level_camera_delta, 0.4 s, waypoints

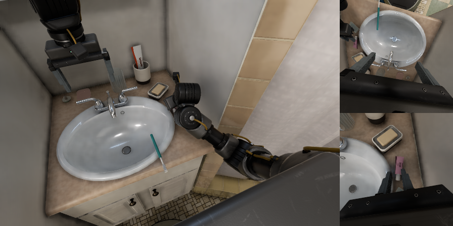R 17 544 520, -19 80 57, 88 -13 46, 26. L -226 305 372, 0 100 0, -93 0 -37, 110. Head -22 50. Camera 616, 0 77 64, 100 0 0

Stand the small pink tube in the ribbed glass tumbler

R508513498491521512500
